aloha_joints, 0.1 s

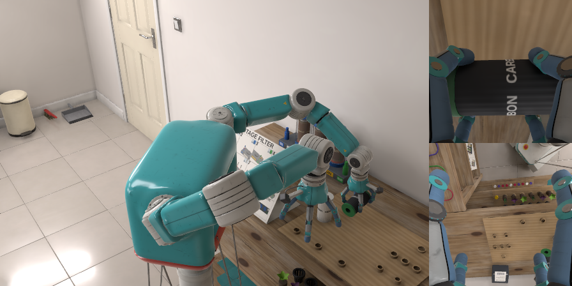R joints 129 57 -101 104 -50 82 153, 391 -150 437, 0 0 -100, 0 100 0, 126, tips 0 -73 123, 72 0 123, 0 72 123, -72 0 123. L joints 84 55 -112 72 -78 55 -49, 547 390 102, 7 10 -99, 18 -98 -9, 78, tips 0 47 123, 45 0 123, 0 -44 123, -42 0 123. Torso joints 582. Base. Camera 424 -1127 1259, -24 82 -52, 97 25 -5
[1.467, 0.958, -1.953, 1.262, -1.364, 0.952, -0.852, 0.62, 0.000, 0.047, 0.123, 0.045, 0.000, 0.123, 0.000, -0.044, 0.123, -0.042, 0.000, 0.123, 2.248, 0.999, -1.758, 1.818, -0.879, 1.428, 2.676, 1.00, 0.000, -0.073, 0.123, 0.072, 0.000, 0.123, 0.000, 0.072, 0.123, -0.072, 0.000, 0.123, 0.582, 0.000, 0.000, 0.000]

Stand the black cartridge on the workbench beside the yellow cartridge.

[1.565, 0.950, -2.018, 1.408, -1.530, 0.935, -0.702, 0.50, 0.000, 0.019, 0.117, 0.000, 0.000, 0.106, 0.000, -0.001, 0.107, -0.002, 0.000, 0.107, 2.248, 0.999, -1.758, 1.819, -0.879, 1.427, 2.676, 1.00, 0.000, -0.073, 0.123, 0.072, 0.000, 0.123, 0.000, 0.072, 0.123, -0.072, 0.000, 0.123, 0.582, 0.000, 0.000, 0.000]
